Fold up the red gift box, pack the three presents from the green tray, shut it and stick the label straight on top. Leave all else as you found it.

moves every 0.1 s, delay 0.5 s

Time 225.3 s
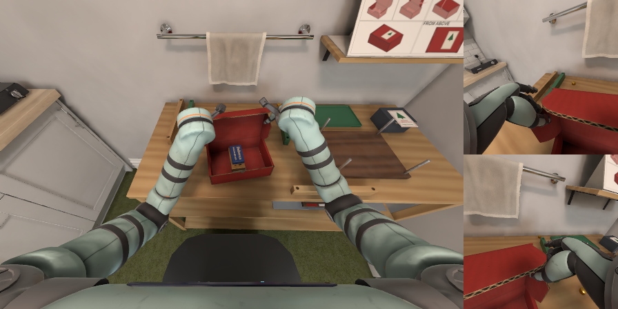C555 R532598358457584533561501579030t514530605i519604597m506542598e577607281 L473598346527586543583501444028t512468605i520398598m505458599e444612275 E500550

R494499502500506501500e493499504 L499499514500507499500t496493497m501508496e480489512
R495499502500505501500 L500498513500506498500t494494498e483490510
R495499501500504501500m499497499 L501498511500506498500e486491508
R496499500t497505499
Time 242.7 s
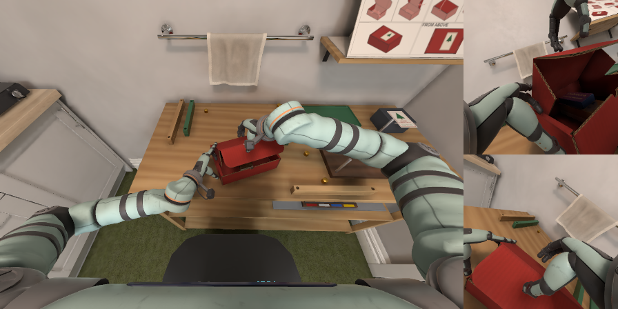C555 R510597332481598501466493594052t512507604i518572606m503572606e598573298 L485625329550574545506549413081t510517601i518388591m505445605e394599267 E500550

R501516498513500505500
R500515501515500505500 Li500499499m500501500
R499514504514500505500m500499499
R498513506510500504500
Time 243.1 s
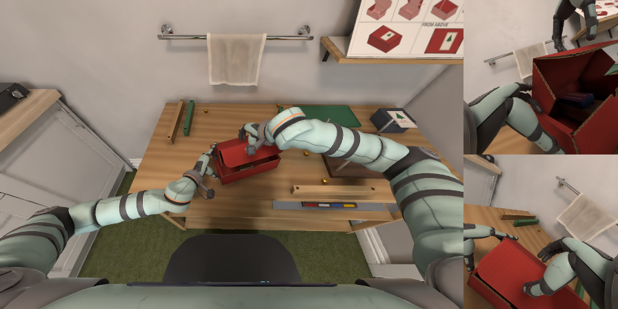C555 R511600330481598502466492594052t512507604i518572606m503572606e600575295 L485625329550574545506549413081t510517601i518388591m505445605e394599267 E500550

R497511508505500502500
R497508509m500499500
R498505508t500502500
R498503506
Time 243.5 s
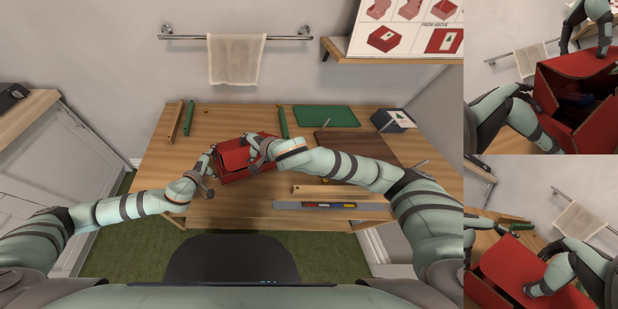C555 R511607329474595520467472590053t512506604i518572606m503572606e603586287 L485625329550574545506549413081t510517601i518389592m505444605e394599267 E500550

Rt500502500
Lm500501500
R500500501t501503500
hold
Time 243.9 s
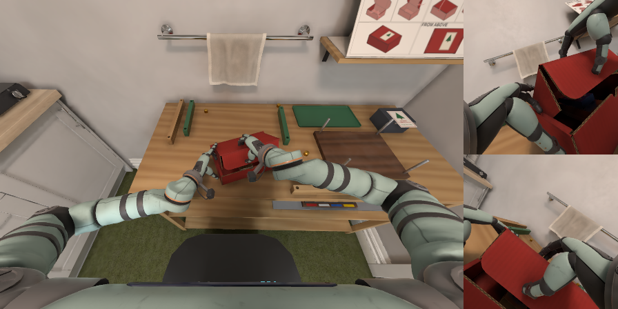C555 R510612333471591528468463587053t512506604i518572606m503572605e602591283 L485626329550574545506549413081t510517601i518390592m505444604e394599267 E500550

Rm500499501
hold
R501503499504500501500t500501501i500502500m500501501 Lm500501501
R502510496510500503500m500502500
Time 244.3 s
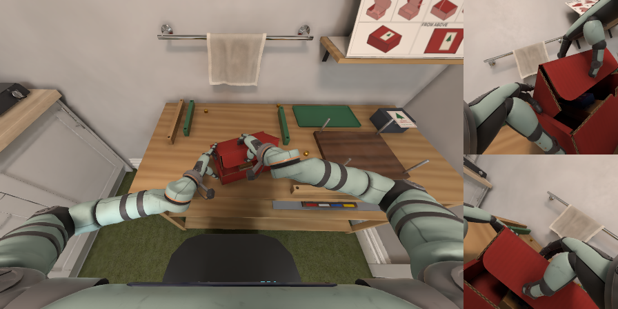C555 R509612334471591528468463587053t512506604i518572606m503571605e602591284 L485626329550574545506549413081t510517601i518390592m505444604e394599267 E500550

R502514494513501505500 L501503500
R502514494512501505500m500501500
R502512495509500503500t500501500
R501509495505500501500t500504500i500497500m500497500 Lm500501500
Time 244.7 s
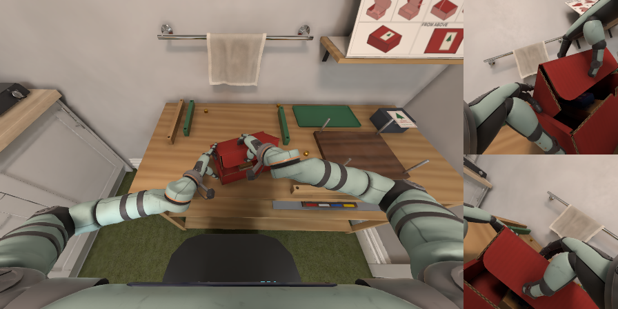C555 R509612334471591528468463587053t513506604i518572606m503571605e602591284 L485626329550574545506549413081t510517601i518389592m506444604e394599267 E500550

R501505495498500499500t500505500i500495500m500495500
R502503495490500497500m500495499e502492510 L501502501
R502502495485500495500
R502501496483500494500
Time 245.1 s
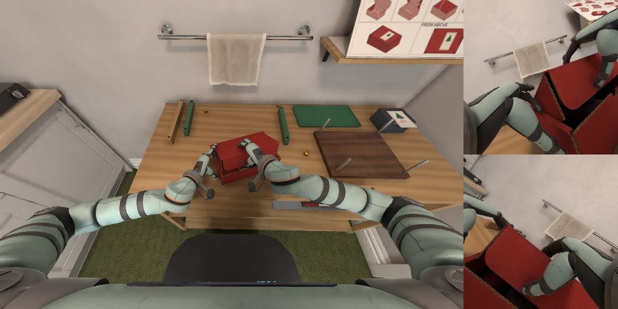C555 R510617332466584543471448580056t513506605i518574606m503575605e603598274 L485626329550574545506549413081t510517601i518389592m506443604e394599267 E500550

R501501497483500494500t500504500i500496500m500495500
R501502498483500494500t500496499i500502499m500498500
R501503499483500495500 L500499500
R501504499484500495500i500504500e494485519 L499495500
